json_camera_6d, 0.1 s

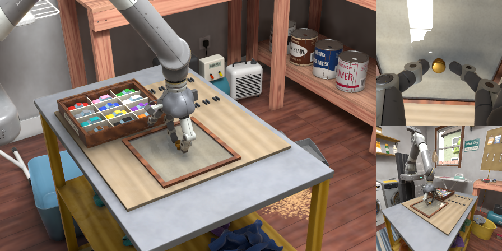R -27 45 1585, 4 85 52, -50 -43 75, 35, tips 0 -30 176, 30 124 157, 0 28 178, -30 123 158. Base. Camera 914, -4 -85 -52
{"arm": {"position": [-0.027, 0.045, 1.585], "rotation": [-0.864, 0.290, -0.413, -0.503, -0.433, 0.748], "gripper": 0.035, "thumb": [0.000, -0.030, 0.176], "index": [0.030, 0.124, 0.157], "middle": [0.000, 0.028, 0.178], "ring": [-0.030, 0.123, 0.158]}, "base": [0.000, 0.000, 0.000]}

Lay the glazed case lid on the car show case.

{"arm": {"position": [-0.027, 0.045, 1.585], "rotation": [-0.863, 0.291, -0.413, -0.503, -0.433, 0.748], "gripper": 0.035, "thumb": [0.000, -0.028, 0.176], "index": [0.030, 0.125, 0.157], "middle": [0.000, 0.027, 0.178], "ring": [-0.030, 0.125, 0.157]}, "base": [0.000, 0.000, 0.000]}
